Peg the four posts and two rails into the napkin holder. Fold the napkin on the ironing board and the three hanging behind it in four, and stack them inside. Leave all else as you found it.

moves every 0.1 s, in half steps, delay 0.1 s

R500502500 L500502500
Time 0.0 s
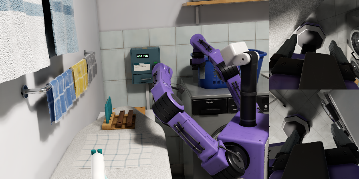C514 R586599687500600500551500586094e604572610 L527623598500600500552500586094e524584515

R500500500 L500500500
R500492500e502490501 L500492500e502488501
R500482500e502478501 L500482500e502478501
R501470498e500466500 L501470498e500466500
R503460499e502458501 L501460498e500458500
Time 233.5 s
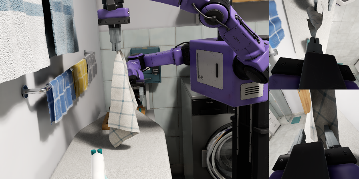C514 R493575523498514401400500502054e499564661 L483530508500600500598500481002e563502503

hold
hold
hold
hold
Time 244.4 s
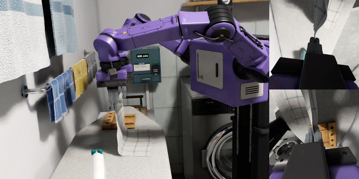C514 R482584555500600495400500505006e506515637 L478578499501600506600499495002e561514488

R461542501 L461542501
R463542502 L461542501
R463540502 L463540502
R470532502 L470534502
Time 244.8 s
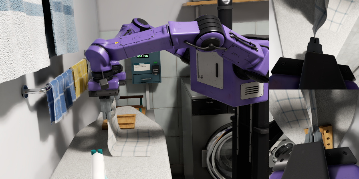C514 R474591555500600495400500505006e503520635 L471586500501600506600499495002e554521491

R478526503 L476526502
R482518502 L482518502
R485516501 L487516502
R489512500 L491510501
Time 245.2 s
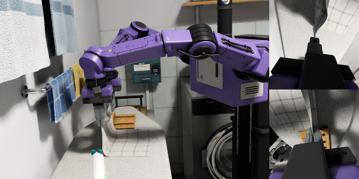C514 R469596556500600495400500505006e502524634 L466591500501600506600499495002e549527495

hold
hold
hold
hold
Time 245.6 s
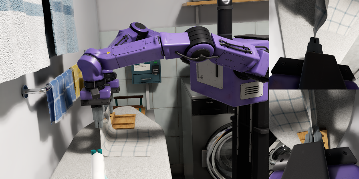C514 R468598556500600495400500505006e501525634 L465592500501600506600500495002e548528496

hold
R500500500
hold
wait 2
R521504501503500499500 L522508499496500501500
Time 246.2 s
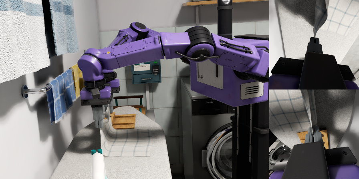C514 R468597556500600495400500505006e502524634 L465592500501600506600500495002e548528496

R539508503504500499500e503492503 L543514498494500500500
R556510503508500501500e506488502 L560518498493500502500
R558510503508500501500 L565518497494500500500
R554516502 L559524499e542468466
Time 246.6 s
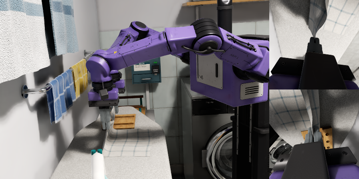C514 R475598556500600498400500505006e502523634 L472594500500600502600500495002e553523491

R546524501 L552530501e534480469
R540530501 L548536502
R538532500 L546536501
R535534504 L542538502
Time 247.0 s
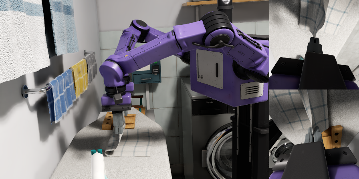C514 R483602557500600500400500505006e503522634 L482599500500600501600500495002e559518486

R531536502 L535540502
R527538503 L529544502
R523538502 L525544502
R518538502 L520544503
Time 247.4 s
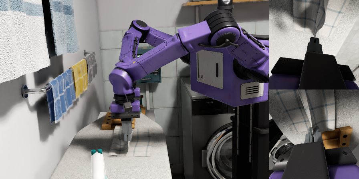C514 R489609557500600500400500505006e503522634 L488606500500600501600500495002e562517483

R514536503 L516544503
R509536503e494514498 L514544503
R509534503e494516500 L512542502
R506524502 L506528502
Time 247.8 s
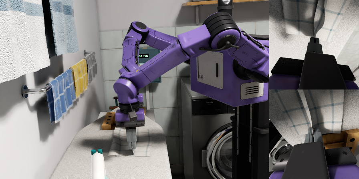C514 R491614557500600500400500505006e502524633 L491613500501600501600499495002e562519482

hold
hold
hold
hold
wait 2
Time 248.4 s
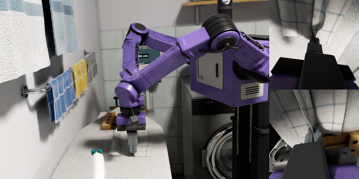C514 R492617558500600500400500505006e501525633 L492617501501600501600500495002e562520481

L499502502
hold
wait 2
R500502500502500513500 L500502500499500515500
R500500500502500526500 L501502498501500528500
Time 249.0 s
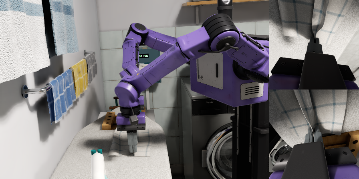C514 R492617558500600500400500505006e501525633 L492617501501600501600500495002e561520482

R502498501502500537500 L501498498501500539500
R504496499502500537523 L504498499502500537528e545476475
R513498500502500526500 L513498500502500526500
R521500501500500511540 L521500501502500511537
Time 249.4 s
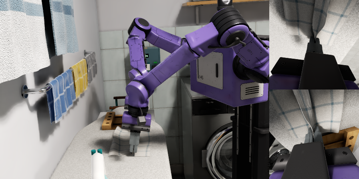C514 R492617558484599500401484506006e505519628 L492616501484599501599516495003e568516478

R527502501501500503523e508490496 L527498501
R530500500500500500530 L530498500500500500523
R532498499 L532498499
R530498498 L530500498
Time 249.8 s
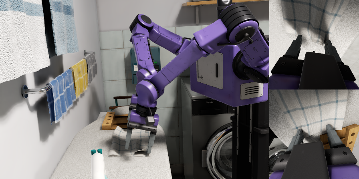C514 R496616558476597501403476505067e507516626 L495616501476597502597524495067e573513476

R520500498 L522502499
R509502499
hold
hold
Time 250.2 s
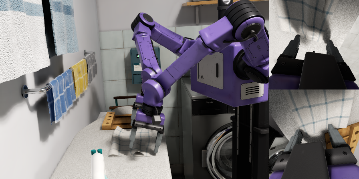C514 R501616557476597501403476505076e509514625 L500615501475597502597525495076e576512475

hold
hold
R500478500 L500476500
R498456499501498498504 L499456502501496498504
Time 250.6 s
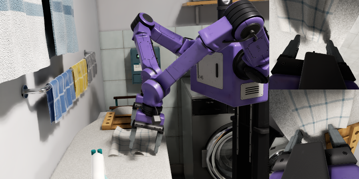C514 R501616557476597501403476505076e509514625 L500615501476597502597524495076e576512475

R489456496499486496500 L503456510504486495500
R480476491501474492500e481518531 L507476515507474492500
R469492487502464488500 L508490520508466490500
R462498487503462486500 L505496521508464488500
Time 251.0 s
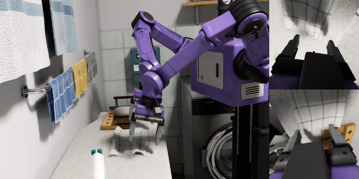C514 R500609557477597500403477501080e508513629 L501609501477597502597523500080e578509477

R464496488501462485500 L507496522508462488500
R468494489500462487500 L509494522510462491500
R470494488500462487500 L511492523510462491500
R469494487500462487500 L511494523510464489500
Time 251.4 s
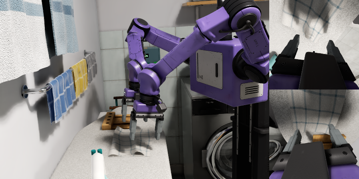C514 R493608554487599497404486477080e503520633 L502607505484599503596515524080e576505481

R467496486500462487500 L509496522510464489500e495494513
R466496488500462487500 L507496522510464489500e496494511
R466494488500462487500 L509494522510464489500e497492514
R470492488502462488500 L509494524508464490500e497490516
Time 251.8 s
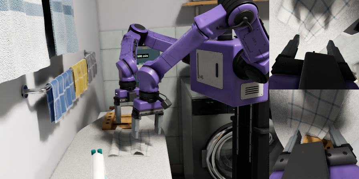C514 R487606552496600495411494454080e500527634 L504606509489599505588507547080e575504484

R476496483501462492500 L506496525506462494500e499486521
R483500477499462496500 L502500526504462499500
R485504471499462497500 L500502525503462503500
R487502470498464499500 L499502527502464505500
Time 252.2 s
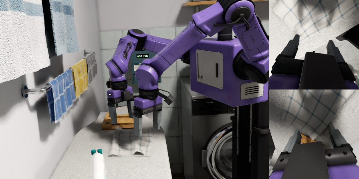C514 R482605549505600496427501432080e499532631 L505605514492599508573500569080e574502488

R487502470498464499500e498526470 L499502527502464505500
R489502471498464499500 L501502528502464505500
R489502471499462497500 L499502527502464505500
R487502470499462497500 L499502527502462505500
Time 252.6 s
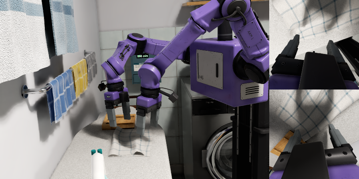C514 R479605543507600496445501416080e499537625 L505605519487599507554501584080e574498495

R487502470498462499500 L499502527503462503500
R489502471498464499500 L499502527503464503500
R488502473498464499500 L499502527503464503500
R486502472499464497500 L499502527502464505500
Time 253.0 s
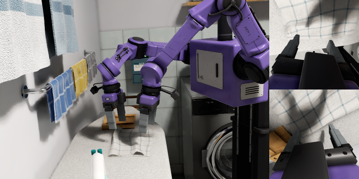C514 R477605538509600498467501406080e500541618 L505605524483598505533501594080e573494504

R486502472499464497500 L500502525502462505500
R488502473498466499500 L500502525502466505500
R494502481498476499500 L500502517501476503500
hold
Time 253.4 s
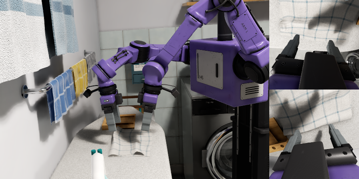C514 R475605533511599499487501401080e502544610 L504605528480598502512500599080e573492514

hold
hold
R501524503499500502500 L501524498
R505544504e494520513 L501546496
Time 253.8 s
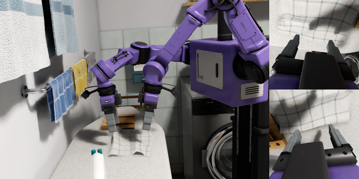C514 R474605531511599500495500400080e503545608 L504605530479598501505500600080e573492516

R508562507e492528516 L501564496
R507562509499500502500e490528511 L501564496501502498500
R506550506 L501552498
R505536504 L501536498
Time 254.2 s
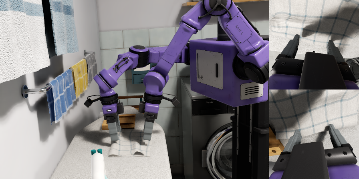C514 R476615533510599499495500400080e501549610 L505615529480598501506500600080e567495517

R502526501 L503526499
R500524500 L502522501
R500518500 L500516500
hold
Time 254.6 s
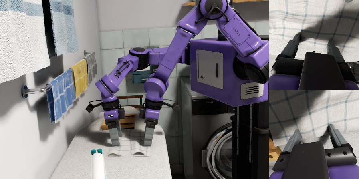C514 R476620533510600499495500400080e501552610 L505620529480598501506500600080e564498518

hold
hold
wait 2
R498508499500500500494 L497508501500500500493
R496508499500500500490 L496508501500500500490
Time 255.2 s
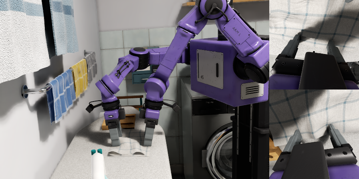C514 R476620533509600499495500400080e501552610 L505620529480598501506500600080e563498518

R498508499500500500490 L497508501500500500494
R498508499499500497490 L498508499500500500490
hold
R498508499501500498495 L498508499500500500495
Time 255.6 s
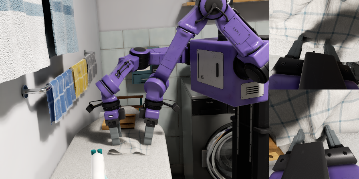C514 R476620533509600500495500400061e501552610 L505620529479598501506500600061e563498519

R498508499500500500500
R501508498500500500493 L499508497500500500494
R499508497
R498508499500500500494 L498508499500500500493
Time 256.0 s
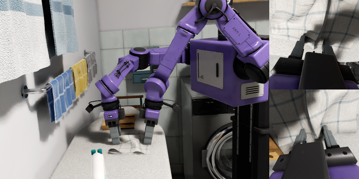C514 R476620533509600500495500400050e501552610 L505620529479598501506500600050e563498519

hold
R501508498 L501508498
hold
hold
